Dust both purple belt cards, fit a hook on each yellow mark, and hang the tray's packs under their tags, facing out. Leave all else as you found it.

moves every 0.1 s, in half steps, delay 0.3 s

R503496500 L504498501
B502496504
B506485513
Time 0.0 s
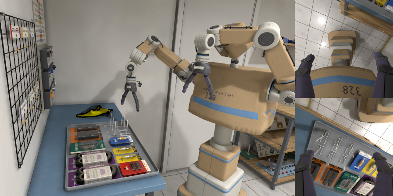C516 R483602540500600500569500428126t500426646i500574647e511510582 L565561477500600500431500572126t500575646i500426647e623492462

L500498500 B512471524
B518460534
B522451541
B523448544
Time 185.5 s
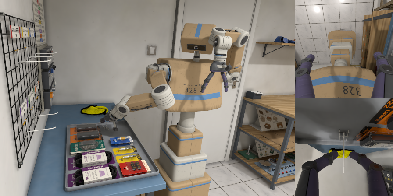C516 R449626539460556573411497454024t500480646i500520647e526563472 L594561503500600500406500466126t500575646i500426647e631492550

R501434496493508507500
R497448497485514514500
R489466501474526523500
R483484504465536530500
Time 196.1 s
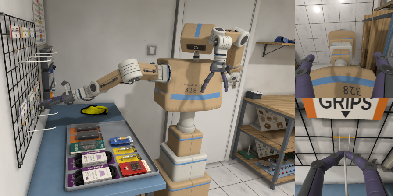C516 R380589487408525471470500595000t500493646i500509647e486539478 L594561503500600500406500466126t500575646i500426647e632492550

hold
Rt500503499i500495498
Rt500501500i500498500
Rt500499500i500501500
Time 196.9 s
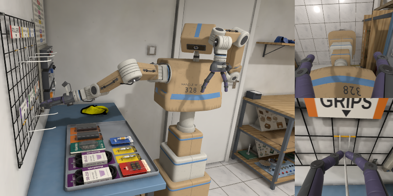C516 R380589487407524471470500596003t500491647i500511647e485539478 L594561503500600500406500466126t500575646i500426647e632492550

Rt500495500
Rt500499500
hold
hold
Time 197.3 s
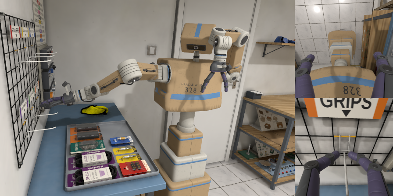C516 R380589487407524471470500596019t500482646i500517647e485539478 L594561503500600500406500466126t500575646i500426647e632492550

R506496505t500493500i500507500
R515498508e504494498
R533498514e510488498
R551496521e518486495
R571496528e525488493
R583500531501500499500e528492493
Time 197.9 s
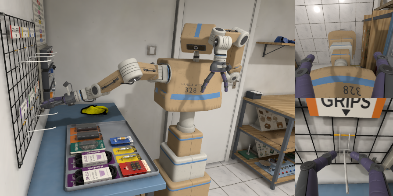C516 R382589488407524471470500596030t500476646i500523647e486538477 L594561503500600500406500466126t500575646i500426647e632492550

R586508523504500493500e535486491
R579518514508500485500e537470495
R565532499514502475500e525424517
R556542483521500465500e508392539
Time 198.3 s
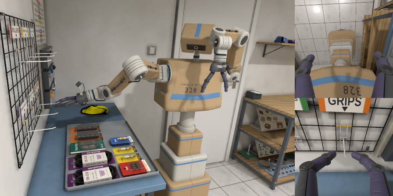C516 R398590493408526472470499596032t500475646i500524647e491535476 L594561503500600500406500466126t500575646i500426647e632492550

R556550470524498455500e500392551
R559552464525498450500e499412550
R566548462527496449500e501432544
R573540463525496447500
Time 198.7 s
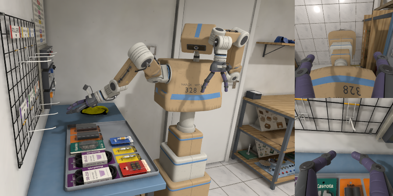C516 R413600490417551477470494595033t500475646i500524647e497516481 L594561503500600500406500466126t500575646i500426647e631492550

R577530467525496447500
R582522471525494447500
R588512471524494446500
R592504472522496448500e490482520
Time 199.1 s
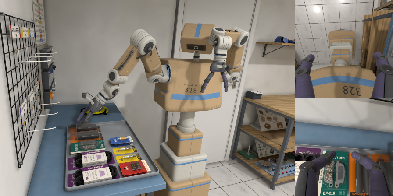C516 R428610482442581488464488593033t500475646i500524647e499505489 L594561503500600500406500466126t500575646i500426647e631492550

R596494473521496446500
R596486473521494446500
R599474473521494446500
R597466472517496448500
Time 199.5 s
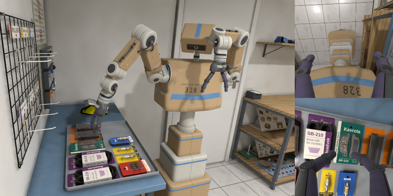C516 R449612476478597501455489589033t500475646i500524647e498500493 L594561503500600500406500466126t500575646i500426647e632492550

R588462476516496452500
R573464482513496458500e463512505
R552472487510498471500
R534482492506500481500
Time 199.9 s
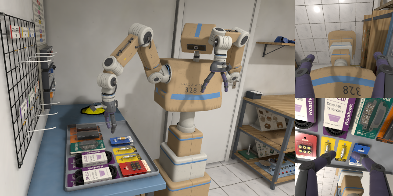C516 R470606470514598513448496585033t500475646i500524647e493499497 L594561503500600500406500466126t500575646i500426647e632492550

R515490498
hold
R502498504
hold
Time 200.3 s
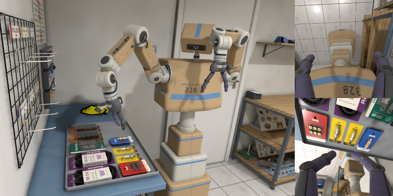C516 R478602467528594518446500584033t500475646i500524647e490500497 L594561503500600500406500466126t500575646i500426647e632492550

hold
B505506490
B513516472
B522524455
R507494501 B528530445
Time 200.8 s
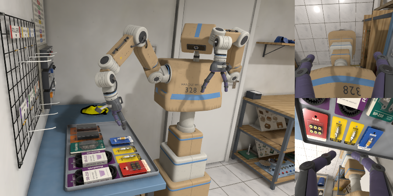C516 R477602468529594518447500585033t500475646i500524647e489500498 L593561503500600500406501467126t500575646i500426647e633492549

B528530445
B525527451
B516518467
B507509484
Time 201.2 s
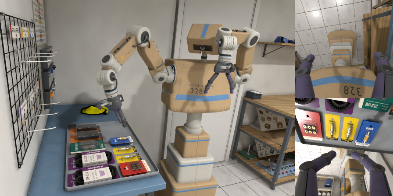C516 R478602476531594514459500591033t500475646i500524647e493500504 L598561496500600500402500479126t500575646i500426647e641492539

hold
hold
hold
hold
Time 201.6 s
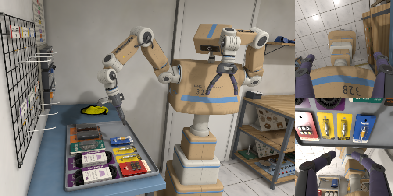C516 R478602482532594511466500594033t500475646i500524647e495500509 L599561492500600500401500487126t500575646i500426647e646492529

hold
hold
hold
hold
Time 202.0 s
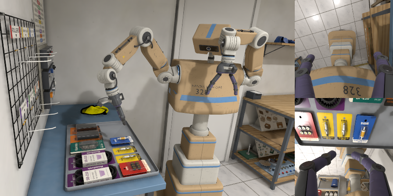C516 R478602482532594512466500594033t500475646i500524647e496500509 L599561491500600500401500487126t500575646i500426647e646492529

hold
R503498503 L503500503
R503506503e503518487 L503508503e496510502
R501522501e510536477 L503522503e498522506
R501536501e511552472 L503538503e499536504
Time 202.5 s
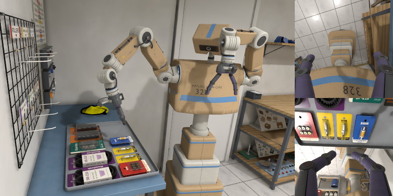C516 R478602482532594512466500594033t500475646i500524647e495500509 L599561491500600500401500487126t500575646i500426647e646492529

R501546501e510560471 L503548503e501542499
R502550504e507562471 L503552503e503544497
R502546504e504558477 L503546503e501542499
R502540504e503554484 L502540504e499542499
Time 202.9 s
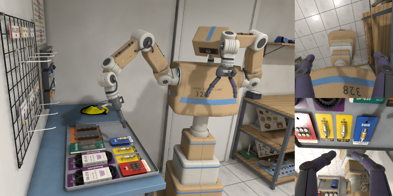C516 R478607482532594512466500594033t500475646i500524647e498506505 L599566491500600500401500487126t500575646i500426647e647496529

R503536503e503552484 L502538504e497542500
R503536503e502554483 L502538504e497540500
R502538504e503556481 L503538503e499540501
R500532503e505554483 L503532503e497540503
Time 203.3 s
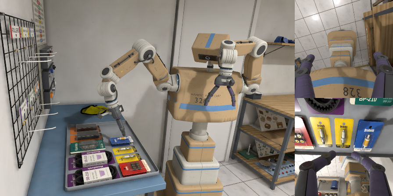C516 R478618482532594512466500594033t500475646i500524647e500518500 L599577491500600500401500487126t500575646i500426647e648505529

R501522501e505548486 L503522503e495534509
Re502528489 L502506504
R502498504
hold
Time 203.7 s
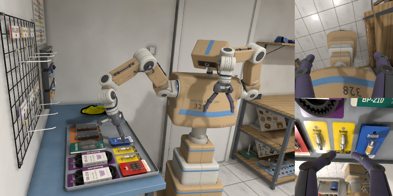C516 R478627482532594512466500594033t500475646i500524647e502531496 L599586491500600500401500487126t500575646i500426647e648515530

hold
hold
R506506502
R510518504
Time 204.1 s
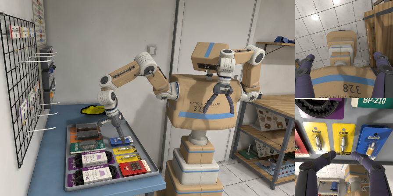C516 R478627482532594511466500594033t500475646i500524647e503532495 L599586492500600500401500487126t500575646i500426647e648515531

R516532506
R520544507
R517544507500500500500
R513538506
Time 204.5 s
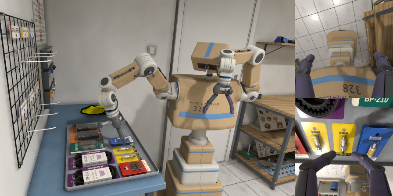C516 R479630482532594512466500594033t500475646i500524647e503535493 L599586492500600500401500487126t500575646i500426647e648515531

R509524505
R506510502
R504502501
hold
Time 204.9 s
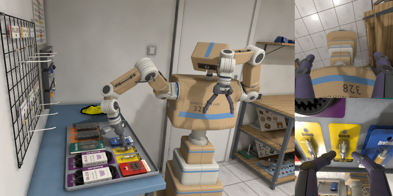C516 R482639483532594512466500594033t500475646i500524647e504539489 L599586491500600500401500487126t500575646i500426647e648515531

hold
Rt500504500i500496500
R503500503
Rt500504500
Rt500504500i500496500
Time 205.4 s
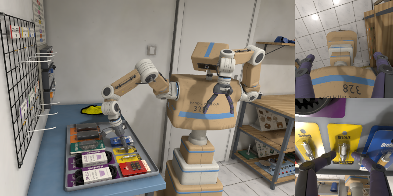C516 R483640483532594512466500594032t500476646i500524646e504540489 L599586492500600500401500487126t500575646i500426647e648515531

Rt500504500i500496500
Rt500504500i500496500
Rt500504500i500496500
Rt500504500i500496500
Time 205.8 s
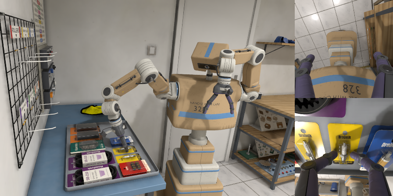C516 R483640483532594512466500594025t500479646i500520646e504540489 L599586492500600500401500487126t500575646i500426647e648515531

Rt500499500i500500501
Rt500508497i500488496
Rt500517493i500476489
Rt500524489i500468483
hold
R500492503i500468483
R500480503
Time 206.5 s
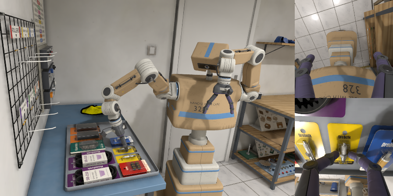C516 R483640483532594512466500594016t500483645i500516646e504540489 L599586492500600500401500487126t500575646i500426647e648515531

R503460503t500519492i500471486
R501444501t500513495i500480492
R493430499498500506500t500509497i500486495
R483418495495500512500
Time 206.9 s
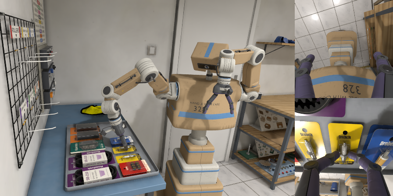C516 R483636483532594512466500594016t500484645i500516646e505537490 L599586491500600500401500487126t500575646i500426647e648515531

R471412493493500520500t500511496i500483494
R460410488490500529500t500514494i500480491
R449406485488500538500t500516493i500477489
R445404483487500539500t500518492i500474487
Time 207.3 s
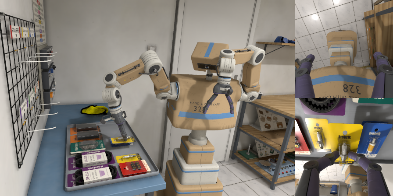C516 R479620482524597508466500594017t500483646i500517646e511527495 L599586492500600500401500487126t500575646i500426647e648515531

R444404482485500541500t500517493i500476489e547472523
R441406482485500541500t500518492i500474488
R441404482486500543500t500520491i500471486
R442406481486500543500t500522489i500468483
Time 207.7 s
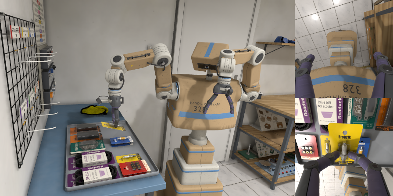C516 R468603478499600500466500594016t500483645i500516646e520521498 L599586492500600500401500487126t500575646i500426647e648515531

R444408482484500542500
R442406481484500542500
R441406482484500542500
R441408482486500543500
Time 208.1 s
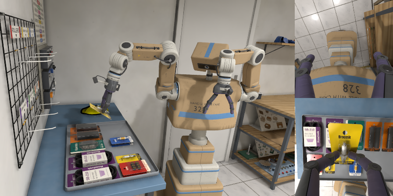C516 R452581473465593488466500594016t500484645i500516646e531518502 L599586492500600500401500487126t500575646i500426647e648515531

R442408481486500543500
R442408481484500542500
R441408482484500542500e502506491
R442412484485500541500e498508490
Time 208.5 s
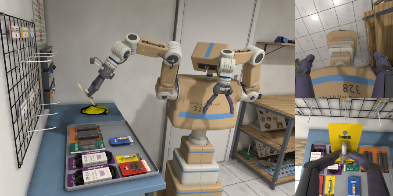C516 R438561468439576479467499594016t500484645i500516646e535518501 L599586492500600500401500487126t500575646i500426647e648515531

R445420483485500538500e491510486
R452436484488500532500
R462452488491500522500
R474470493495500514500
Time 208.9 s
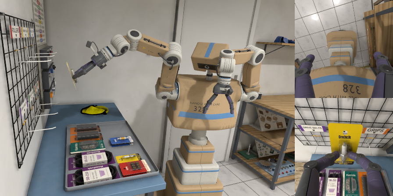C516 R427544464422556472466500594016t500484645i500516646e534519500 L599586492500600500401500487126t500575646i500426647e648515531

R483482498t500519491i500471485
R493492499t500513495i500480492
R499496501499500501500t500509497i500486495
hold
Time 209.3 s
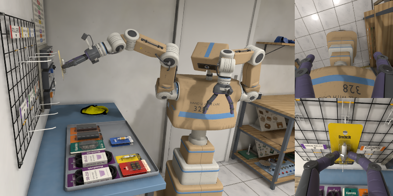C516 R418535461415543470467500594016t500484645i500516646e530521498 L599586492500600500401500487126t500575646i500426647e648515531

Ri500485494
hold
hold
hold
R499498504
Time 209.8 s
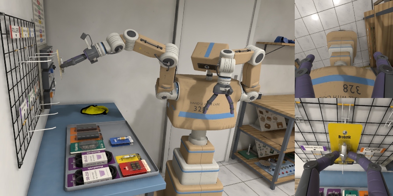C516 R418535461415542470467500594017t500483646i500516646e530521498 L599586492500600500401500487126t500575646i500426647e648515531

R496500504499498501500
R490502502
R487506499497498503500
R484508497
R479508497499498504500
R470504492498500506500
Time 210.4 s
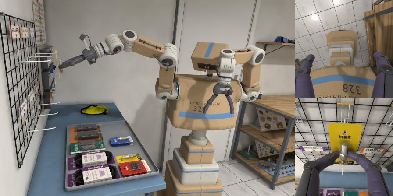C516 R415536460415541468465501594017t500483646i500516646e528521497 L599586492500600500401500487126t500575646i500426647e648515531

R462504488496500507500
R457502486498500509500
R455502487498500509500t500511495i500484493
R465500491496500507500
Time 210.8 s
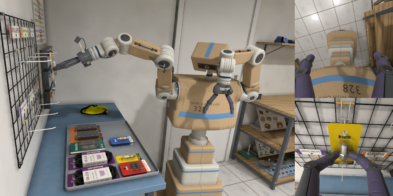C516 R409538458413538467465501594017t500483646i500516646e523524495 L599586492500600500401500487126t500575646i500426647e648515531

R477498496498500506500t500510496i500485494
R491496498
hold
hold
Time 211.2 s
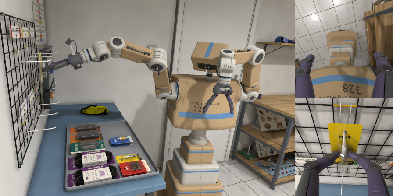C516 R401539455412533467465500594017t500483645i500516646e517526494 L599586492500600500401500487126t500575646i500426647e648515531

hold
R502496504
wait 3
Rt500505498i500493497
Rt500499500i500499500
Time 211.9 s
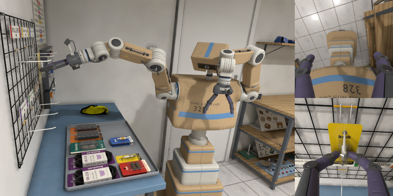C516 R400539455411533467465500594017t500483645i500516646e515527494 L599586492500600500401500487126t500575646i500426647e648515531

Rt500498500i500502500
Rt500496500i500504500
Rt500494500i500506500
Ri500506500
hold
